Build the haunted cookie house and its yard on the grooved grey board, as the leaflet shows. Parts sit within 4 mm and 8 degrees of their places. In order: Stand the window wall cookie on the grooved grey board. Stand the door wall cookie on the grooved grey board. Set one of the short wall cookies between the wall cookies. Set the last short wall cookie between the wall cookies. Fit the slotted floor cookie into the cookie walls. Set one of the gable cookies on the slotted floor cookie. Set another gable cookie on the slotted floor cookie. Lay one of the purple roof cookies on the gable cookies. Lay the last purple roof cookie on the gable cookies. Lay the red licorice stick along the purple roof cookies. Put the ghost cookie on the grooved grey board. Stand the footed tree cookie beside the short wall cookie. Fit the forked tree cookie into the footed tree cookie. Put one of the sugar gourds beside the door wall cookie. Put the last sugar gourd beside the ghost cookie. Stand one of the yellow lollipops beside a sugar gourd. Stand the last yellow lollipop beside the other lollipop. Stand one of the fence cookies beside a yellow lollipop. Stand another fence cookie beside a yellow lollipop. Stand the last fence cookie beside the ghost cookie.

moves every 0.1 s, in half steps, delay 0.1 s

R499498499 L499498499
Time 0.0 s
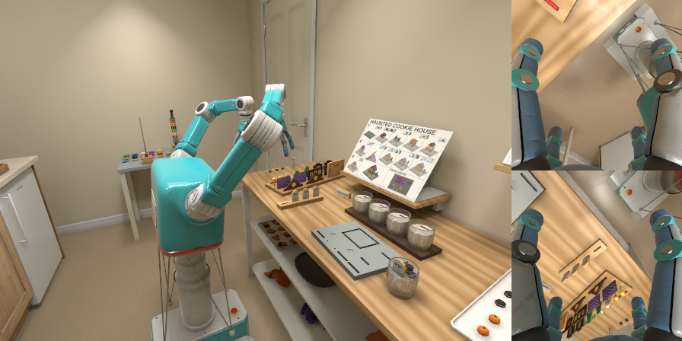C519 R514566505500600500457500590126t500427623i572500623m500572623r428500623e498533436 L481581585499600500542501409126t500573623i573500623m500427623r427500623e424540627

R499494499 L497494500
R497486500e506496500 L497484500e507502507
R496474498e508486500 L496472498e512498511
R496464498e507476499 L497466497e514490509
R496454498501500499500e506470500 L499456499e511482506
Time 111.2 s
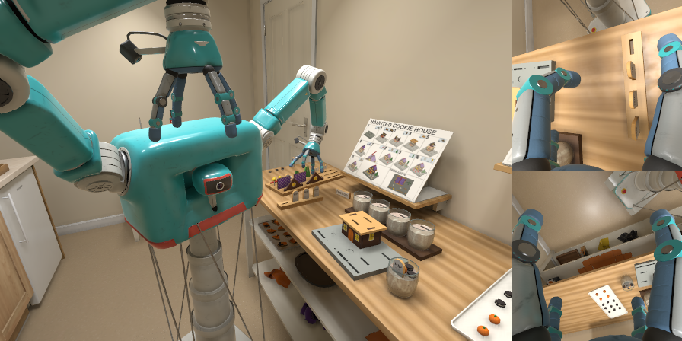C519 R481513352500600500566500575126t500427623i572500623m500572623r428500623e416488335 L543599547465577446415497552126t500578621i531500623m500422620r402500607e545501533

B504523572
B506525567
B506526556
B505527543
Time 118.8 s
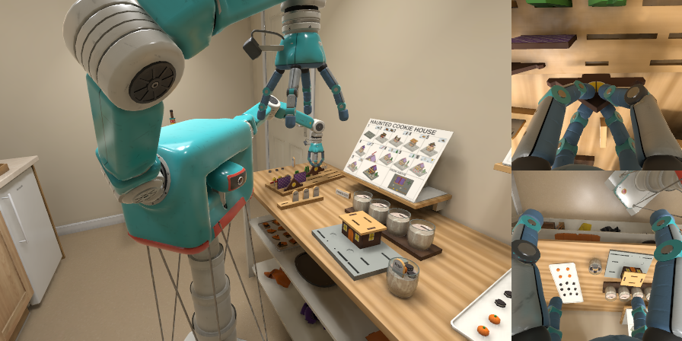C519 R515513368500600500534500594126t500427623i572500623m500572623r428500623e461488329 L572611596499600501528500596010t500512623i512500623m500488623r489500623e508528577

L510430427500528500500
L511458410499536501500
L514482402499538501500
L514494402500538500500
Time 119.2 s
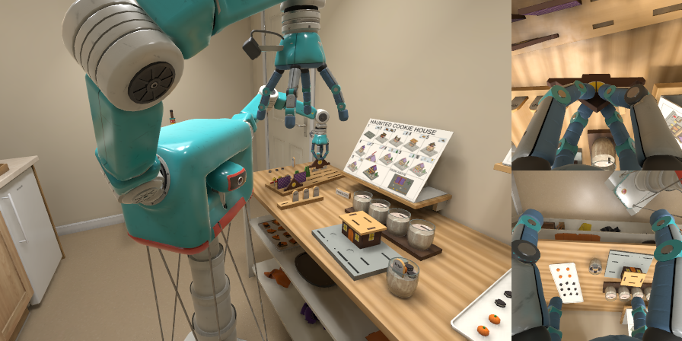C519 R515513368500600500534500594126t500427623i572500623m500572623r428500623e461488329 L575600578499600500550500586010t500512623i512500623m500488623r489500623e507521575

L513498400500538500500
L511496401500538500500
L513496400499538499500
L513498400499538499500i494501497r507501497
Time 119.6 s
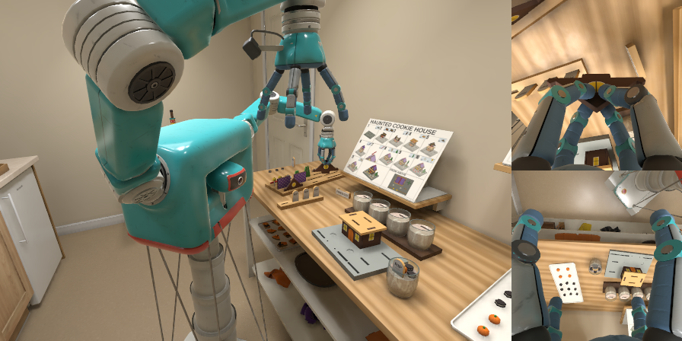C519 R515513368500600500534500594126t500427623i572500623m500572623r428500623e461488329 L578600556499600501573500568010t500512623i512500623m500488623r489500623e511529576

L514498402499538501500
L514498402499538501500
L513498400499536499500
L511498401499536499500
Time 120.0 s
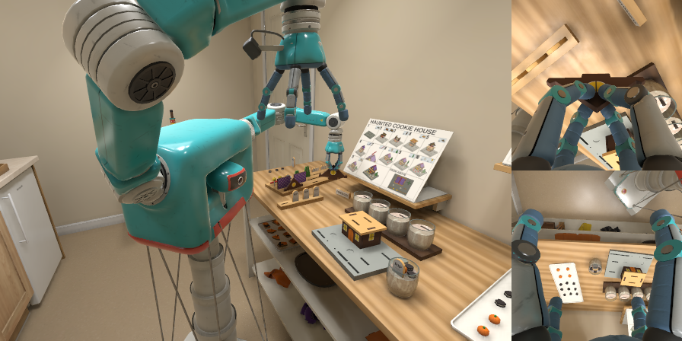C519 R516513368500600500534500594126t500427623i572500623m500572623r428500623e461488329 L581600534499600500589500545010t500512623i512500623m500488623r489500624e520543574

L511496401500538500500
L513496400500538500500
L513498400500538500500
L513498400500538500500i494501497r507501497
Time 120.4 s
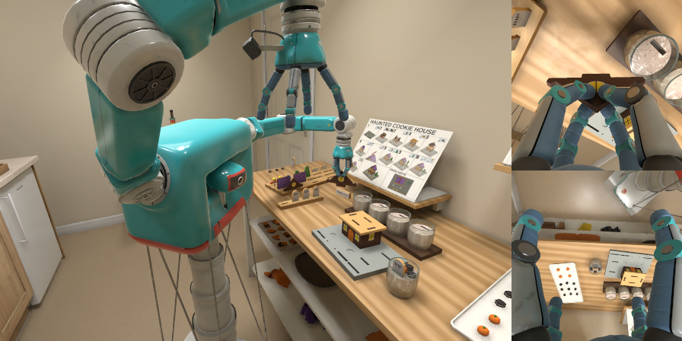C519 R516513368500600500534500594126t500427623i572500623m500572623r428500623e461488329 L584600512499600500598500518010t500512623i512500623m500488623r489500624e533553563

L513498400499538499500i494501497r507501497
L513498400499538499500i494501497r508501497
L511496401500538500500i494501497r508501497
L511496401500538500500i494501497r507501497
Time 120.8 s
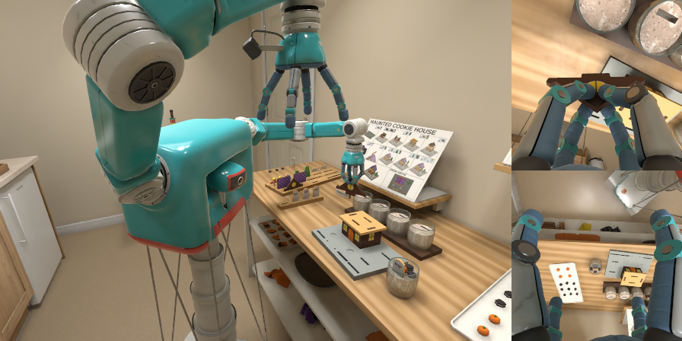C519 R516513368500600500534500594126t500427623i572500623m500572623r428500623e461488329 L587600491500600500599500490010t500512623i512500623m500488623r489500624e545558548

L513496400499538499500i494501497r507501496
L513498400499538499500i494501497r507501496
L512504403500536500500i494501497r507501496
L509512411500534500500i494501497r507501497
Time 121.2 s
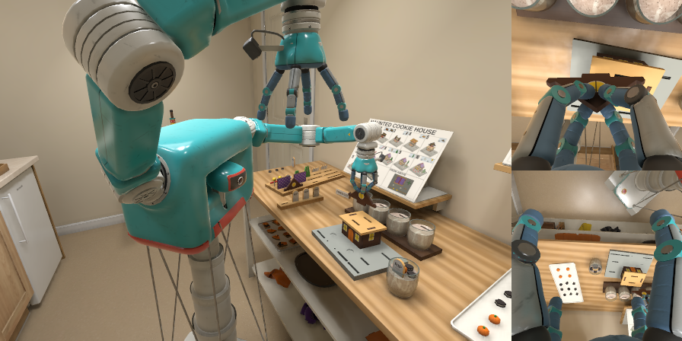C519 R516513368500600500534500594126t500427623i572500623m500572623r428500623e461488329 L590601469500600500593500462010t500512623i512500623m500488623r489500624e553560530

L504524445499522499500i494501497r507501497
L501530477i494501497r507501497
L500520497i494502497m499506497r508502497
L499506501500500500500i494502497m499506497r507502497
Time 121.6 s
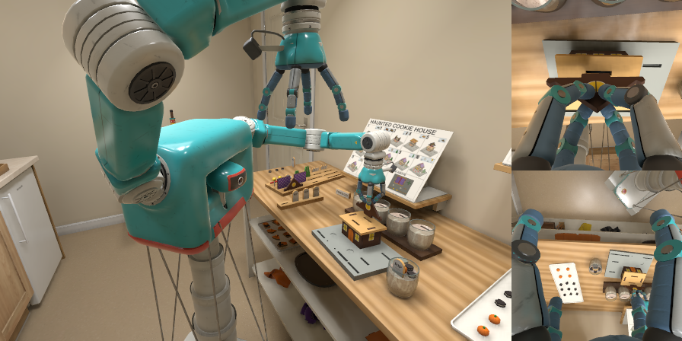C519 R516513368500600500534500594126t500427623i572500623m500572623r428500623e461488329 L591606462500600500588500453010t500512623i512500623m500488623r489500624e554562523

Li494502497m499506497r507502496
Li494502497m499506497r507502496
Li494502497m499506497r507502496
Li494502497r507502497
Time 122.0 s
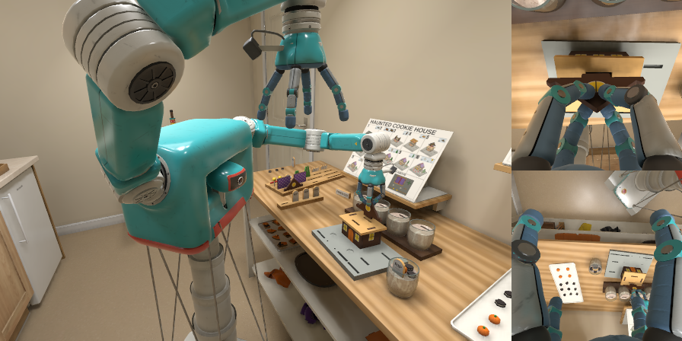C519 R516513368500600500534500594126t500427623i572500623m500572623r428500623e461488329 L591606462500600500588500453010t500512623i512500623m500488623r489500623e554562523

L497500497497502500500i494502497r507502497
L497508494496504501500i494502497r507502497
L496508496496504501500i494502497r508502497
Li494502497m499505497r507502496
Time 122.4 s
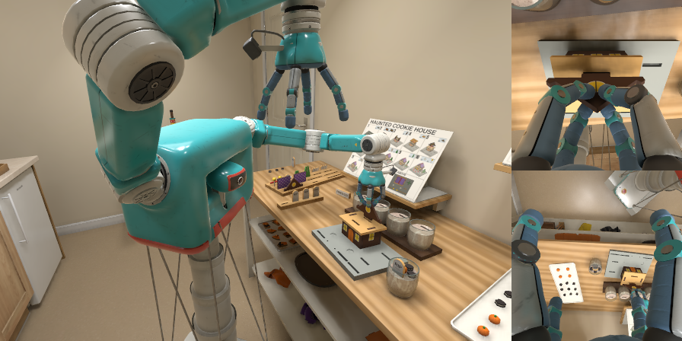C519 R516513368500600500534500594126t500427623i572500623m500572623r428500623e461488329 L591608461499600498587500451010t500512623i512500623m500488623r489500624e554563524

Li494502497m499505497r507502496
Li494502497m499505497r507502496
Li494502497r507502497
L499500499i494502497m499506498r507502497
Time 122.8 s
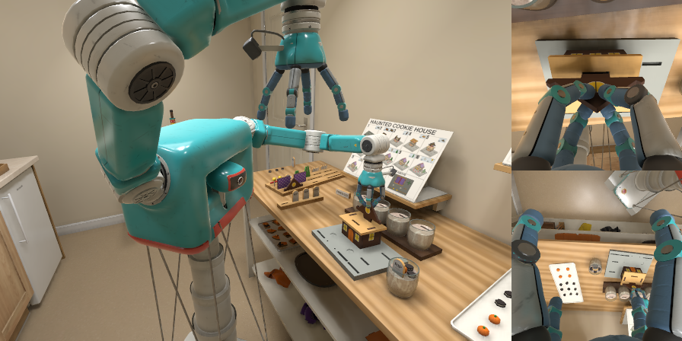C519 R516513368500600500534500594126t500427623i572500623m500572623r428500623e461488329 L591608461499600498587499451010t500512623i512500623m500488623r489500623e554563524

L499504499i494502497m499506498r507502497
L499506499i494502498m499506498r507502497
L499504501i494502497m499506497r507502496
L499502501i494502497m499506497r507502497
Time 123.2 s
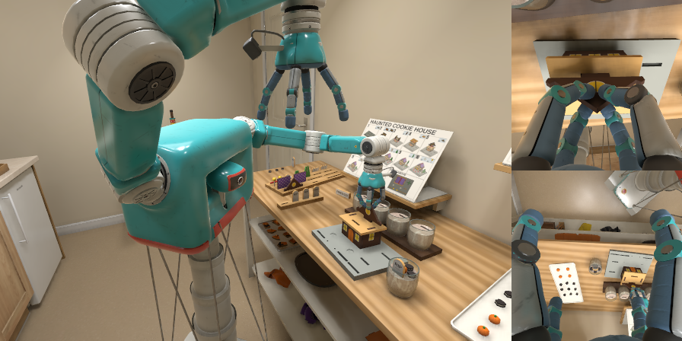C519 R516513368500600500534500594126t500427623i572500623m500572623r428500623e461488329 L591609461499600498587499451010t500512623i512500623m500488623r489500624e554564523

Li494502497m499506497r507502497
Li494502497m499505497r507502497
Li494502497m499505497r507502497
Li494502497m499505497r507502496
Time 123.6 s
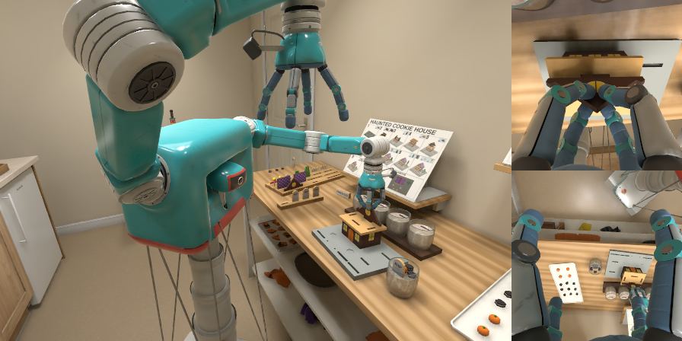C519 R516513368500600500534500594126t500427623i572500623m500572623r428500623e461488329 L591610461499600498587499451010t500512623i512500623m500488623r489500624e554564523

L499498501i494502497m499505497r507502496
L499502501i494502498m499505498r507502497
L499506501i494502497m499505498r507502497
L499508501i494502497m499505498r507502497
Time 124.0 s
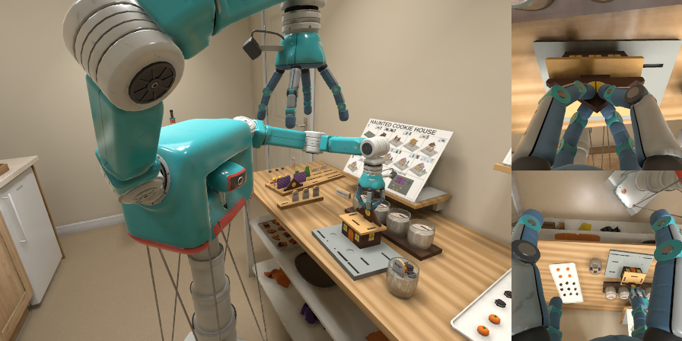C519 R516513368500600500534500594126t500427623i572500623m500572623r428500623e461488329 L591611461499600498587499451010t500512623i512500623m500488623r489500624e554565524

L499506501i494502497m499506498r507502497
Li495502497m499506497r507502496
Li495502497m499506497r507502496
Li495502498m499505498r507502497
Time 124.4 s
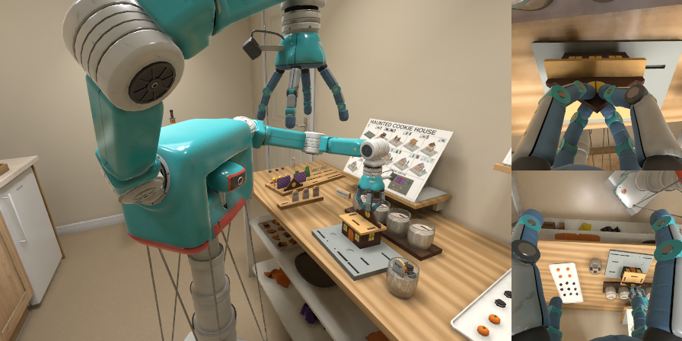C519 R516513368500600500534500594126t500427623i572500623m500572623r428500623e461488329 L591612461499600498587499451010t500512623i512500623m500488623r489500623e553565524

Li494502497m499505497r507502497
Lt500498499i497501499m499503499r504501499
Lt500501500i500500499m500501500r500500499
Lt500502500i502500500m500499500r499500500
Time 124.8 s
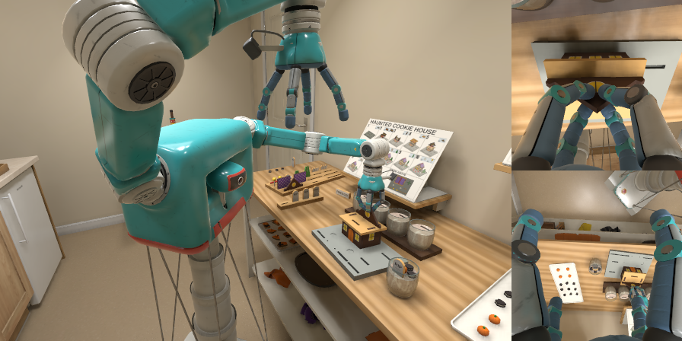C519 R516513368500600500534500594126t500427623i572500623m500572623r428500623e461488329 L591612461499600498587499451011t500512623i512500623m500488623r488500624e553565524

Lt500503500i503500500m500497500r497500500
Lt500504500i504500500m500496500r496500500
Lt500507500i507500500m500492500r491500500
Lr493500500
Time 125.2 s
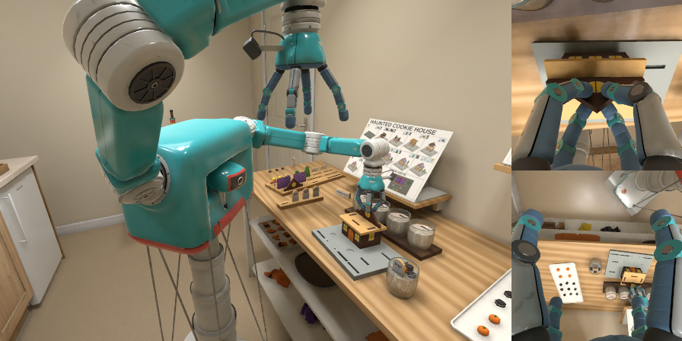C519 R516513368500600500534500594126t500427623i572500623m500572623r428500623e461488329 L591612461499600498587499451020t500517623i517500623m500484623r484500623e553565524

Lt500503500
Lt500501500m500498500
hold
hold
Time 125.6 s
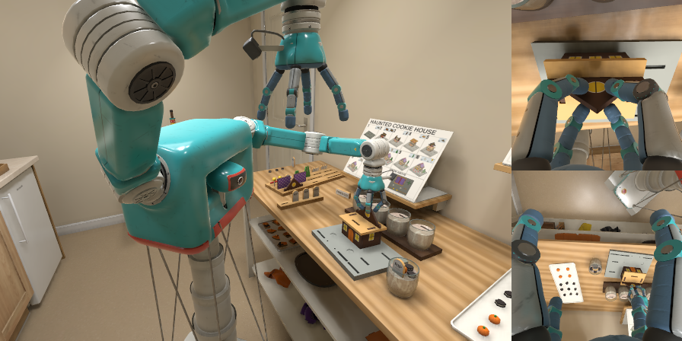C519 R516513368500600500534500594126t500427623i572500623m500572623r428500623e461488329 L591612461499600498587499451028t500521623i521500623m500479623r479500624e553565524

hold
L497486500
L497470500
L494452508500504500500
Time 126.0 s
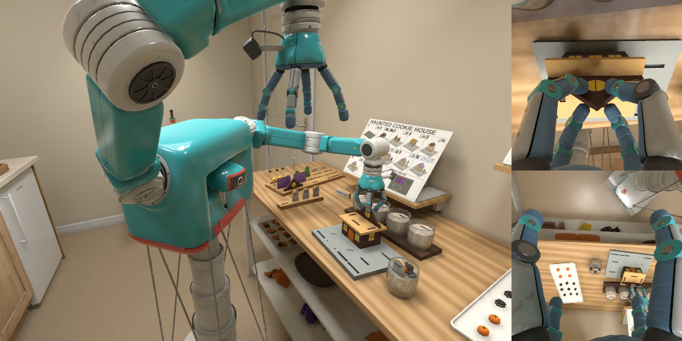C519 R516513368500600500534500594126t500427623i572500623m500572623r428500623e461488329 L591609461499600497587499451028t500521623i521500623m500479623r479500624e554564524

L489438521500508500500
L479448546500514500500
L466476576501524499500
L458502597501530499500
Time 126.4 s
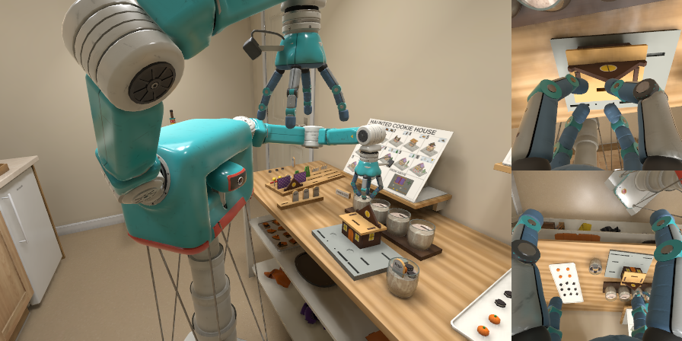C519 R516513367500600500534500594126t500427623i572500623m500572623r428500623e461488329 L586600470499600498581499442028t500521623i521500623m500479623r479500624e552559533

L455508602501532499500
L453510601500532500500
L455508600500532500500
L453508601501532499500
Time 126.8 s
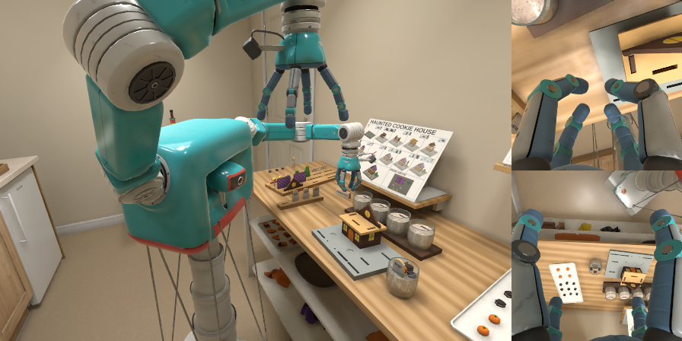C519 R516513368500600500534500594126t500427623i572500623m500572623r428500623e461488329 L577603492500600498565499424028t500521623i521500623m500479623r479500624e540556555

L453510601501532499500
L455510600501532499500
L456510598501532499500
L456510598500532500500
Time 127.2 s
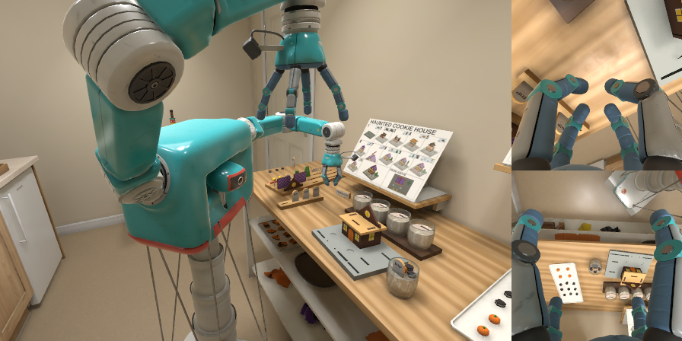C519 R515513368500600500534500594126t500427623i572500623m500572623r428500623e461488329 L567605514500600499545499411028t500521623i521500623m500479623r479500624e523545572

L456508598501532501500
L455508600503532500500
L455510600501534499500
L456510598500534500500
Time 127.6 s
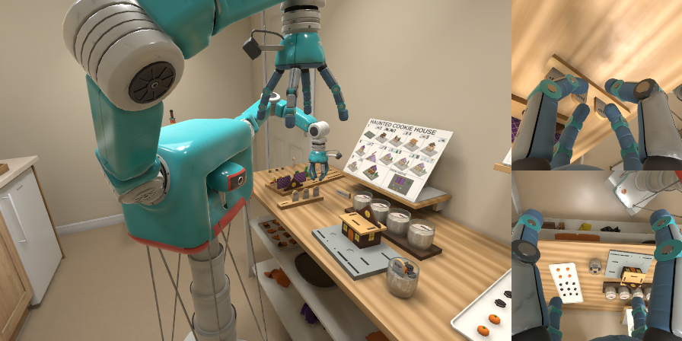C519 R515513368500600500534500594126t500427623i572500623m500572623r428500623e461488329 L557608535500600499523499403028t500521623i521500623m500479623r479500624e507520575

L458510600500532500500
L459510601501532499500
L458510602501534499500
L456510601501534499500
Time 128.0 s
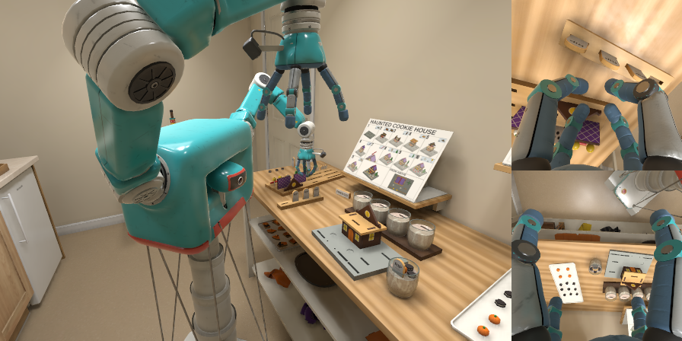C519 R515513368500600500534500594126t500427623i572500623m500572623r428500623e461488329 L548611557500600499500499400028t500521623i521500623m500479623r479500624e499505570

L455512600503532500500
L460526590501530501500
L469552573500524500500
L479562548500516500500
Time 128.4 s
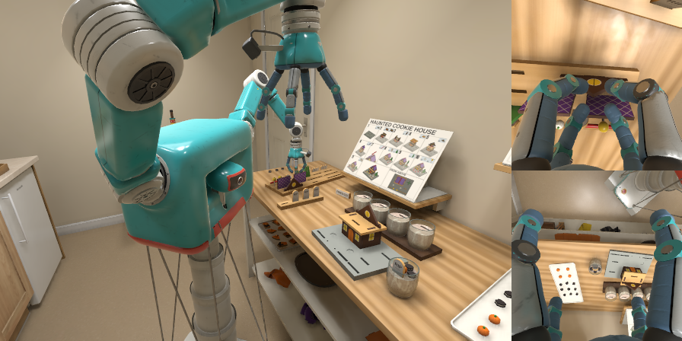C519 R515513368500600500534500594126t500427623i572500623m500572623r428500623e461488329 L540617575500600499479500402028t500521623i521500623m500479623r479500624e497506571

L489554523501508501500
L495532507
L499512499
hold
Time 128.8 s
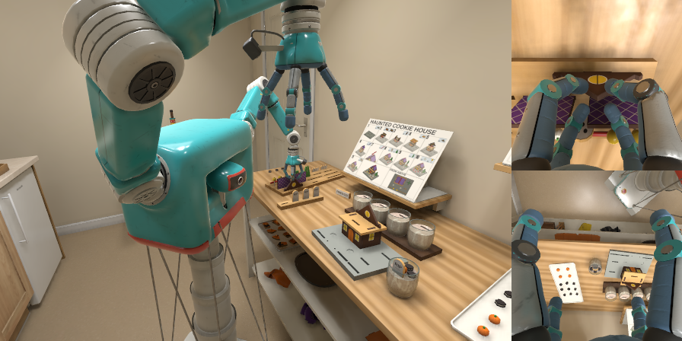C519 R515513368500600500534500594126t500427623i572500623m500572623r428500623e461488329 L539625578500600500476500403028t500521623i521500623m500479623r479500624e500511574

hold
hold
L497506500
L497512500
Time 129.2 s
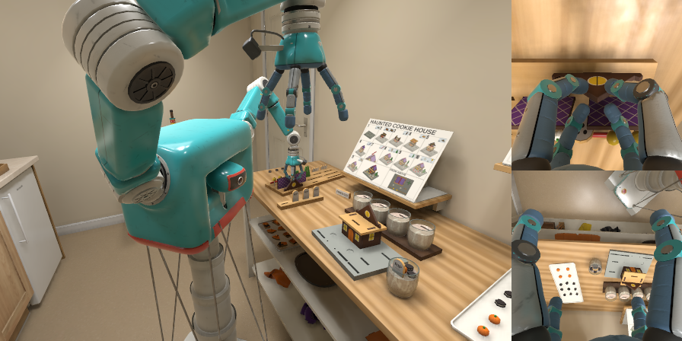C519 R515513368500600500535500594126t500427623i572500623m500572623r428500623e461488329 L538626578500600500476500403028t500521623i521500623m500479623r479500624e500511574

L497514500
L500510500
L500506500
hold
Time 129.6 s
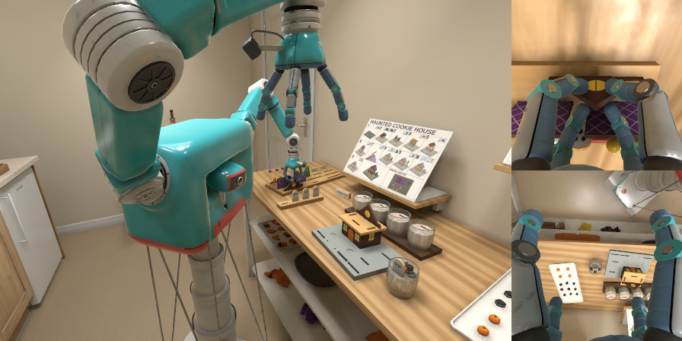C519 R515513368500600500534500594126t500427623i572500623m500572623r428500623e461488329 L538629578499600500476500403028t500521623i521500623m500479623r479500624e501513574

hold
hold
Lt500495500i496500500m500505500r506500499
hold
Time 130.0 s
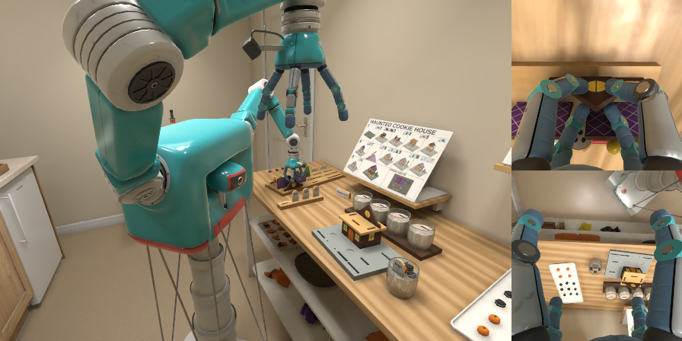C519 R515513368500600500534500594126t500427623i572500623m500572623r428500623e461488329 L538629578499600500476500403026t500520623i520500623m500480623r480500623e501513574

Lt500495500i496500500m500505500r506500500
Lt500495500i495500500m500505500r505500500
Lt500495500i495500500m500505500r505500500
Lt500495500i495500500m500505500r505500500
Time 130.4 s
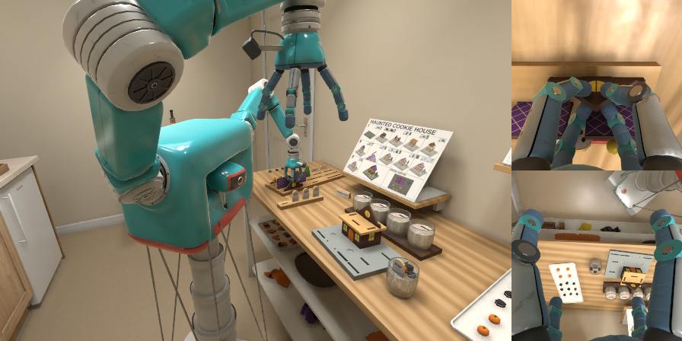C519 R515513368500600500534500594126t500427623i572500623m500572623r428500623e461488329 L538629578499600500476500403014t500513623i515500623m500486623r486500623e501513574

Lt500500499i495500500m500506500r501500500
Li497500500m500501500
Lt500495498i495500498m500506497r507500497
Lt500493498i494500496m500507496r509500496
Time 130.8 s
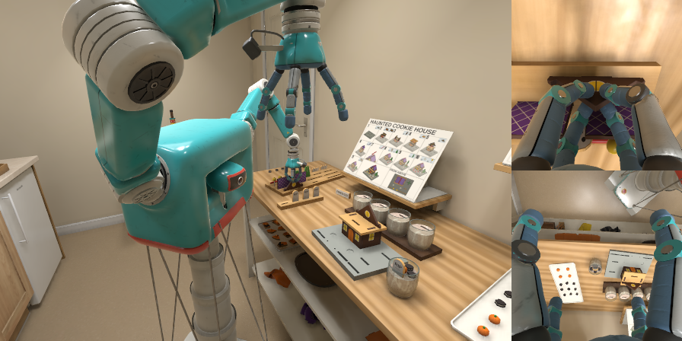C519 R515513368500600500534500594126t500427623i572500623m500572623r428500623e461488329 L538629578499600500476500403011t500513623i513500624m500488624r487500624e501513574

L499492501i494500496m500507496
L499482501
L499474499
L499470499
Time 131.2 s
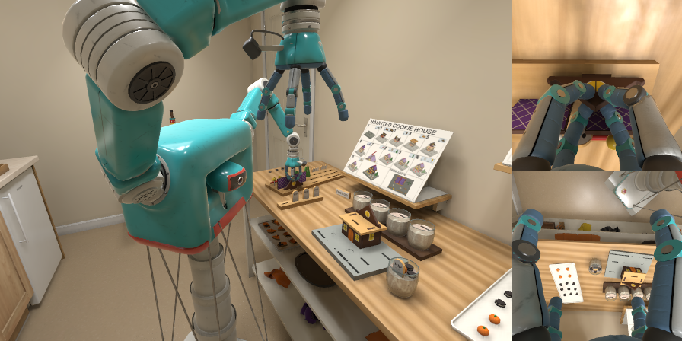C519 R515513368500600500535500594126t500427623i572500623m500572623r428500623e461488329 L538626578499600500476500403009t500511623i512500623m500489623r488500623e500511574

L500458500500502500500
L499442499
L502422490500504500500
L506408476500510500500
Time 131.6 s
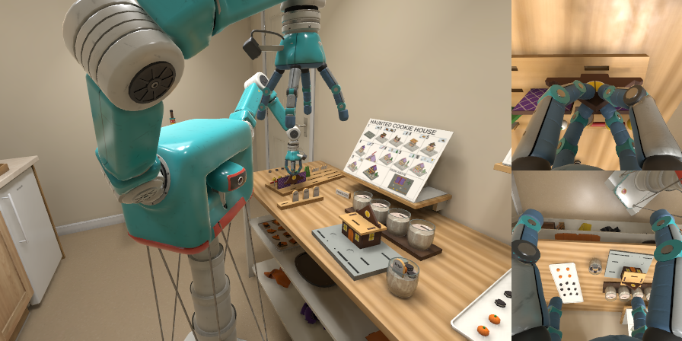C519 R515513368500600500534500594126t500427623i572500623m500572623r428500623e461488329 L539614577500600500474500403009t500511623i512500623m500489623r488500623e495503570

L512416457500520500500
L519438434500528500500
L526464421499534501500
L527484417499536501500
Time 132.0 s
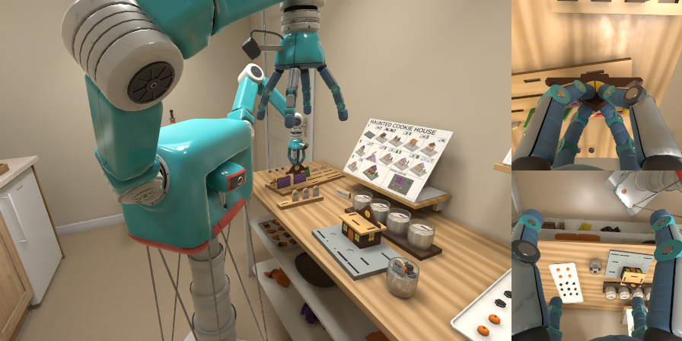C519 R515513368500600500535500594126t500427623i572500623m500572623r428500623e461488329 L543601565499600500456500410009t500511623i512500623m500489623r488500623e491497566

L527496417500536500500
L527498417500536500500
L526498415500536500500
L526498418499536499500
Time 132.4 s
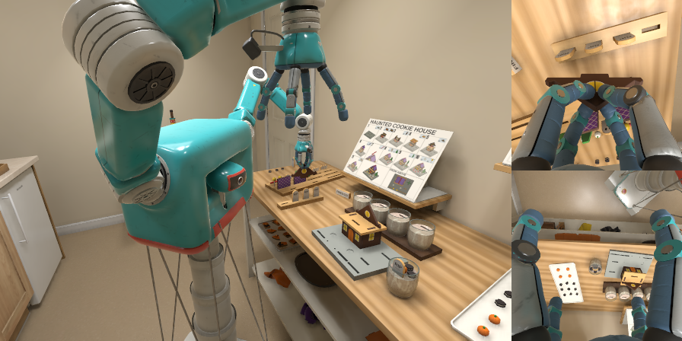C519 R515513368500600500535500594126t500427623i572500623m500572623r428500623e461488329 L549600546499600500433500425009t500511623i512500623m500489623r488500623e497502569

L526498418499536499500
L527498417499536499500
L527498417500536500500
L527496417500536500500
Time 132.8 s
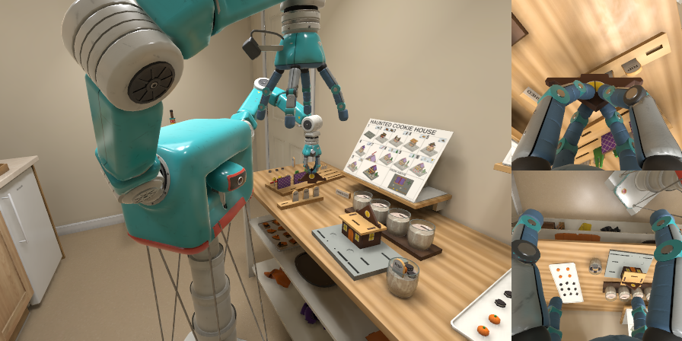C519 R515513368500600500535500594126t500427623i572500623m500572623r428500623e460488329 L555601528499600500416500446009t500511623i512500623m500489623r488500623e507519575

L526496418499534499500e571624504
L526498418499536499500
L526498415500536500500
L526498418500536500500
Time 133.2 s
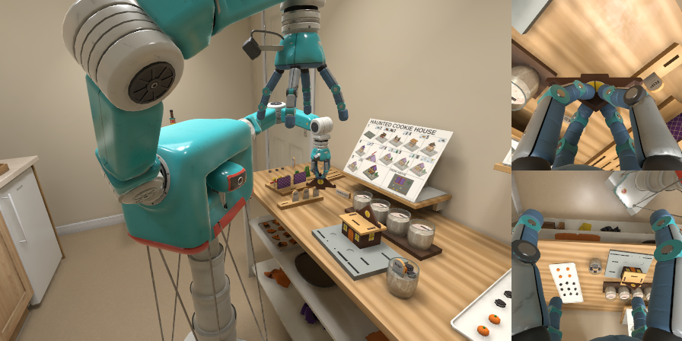C519 R515513368500600500535500594126t500427623i572500623m500572623r428500623e460488329 L561600510500600500404500471009t500511623i512500623m500489623r488500623e523544572

L526498418500536500500
L526498415500536500500
L526498415500536500500
L526498418500536500500i495501498m499507496r508501496
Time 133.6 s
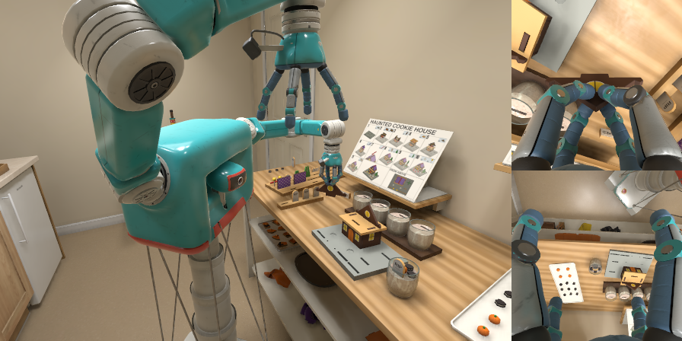C519 R515513368500600500535500594126t500427623i572500623m500572623r428500623e460488329 L567600492500600500400500498009t500511623i512500623m500489623r488500623e538556558

L526498418499536499500
L524498416499536499500
L524498416500536500500e544494423
L526496418500536500500i495501497m499506497r507501496e540486424
